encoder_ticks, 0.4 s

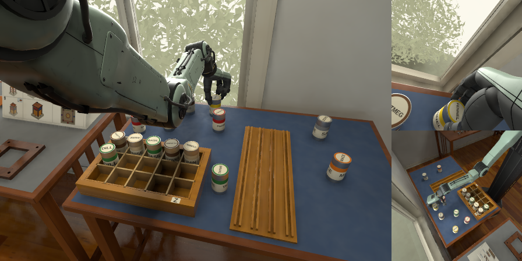R joints -12 41 53 -19 -62 32, 826 111 85, 0 0 -100, 96 -28 0, 42, tips 20 25 149, 31 86 150, 8 87 149, -14 49 76. Torso joints 699. Base. Camera -22 -220 622, 71 35 -61, 43 -90 -3
1917,2509,2654,1837,1348,2413,42,20,25,149,31,86,150,8,87,149,-14,49,76,699,0,0,2048

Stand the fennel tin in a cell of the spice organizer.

1917,2509,2650,1836,1353,2415,27,21,35,147,31,81,149,8,81,148,-14,50,71,713,0,0,2048
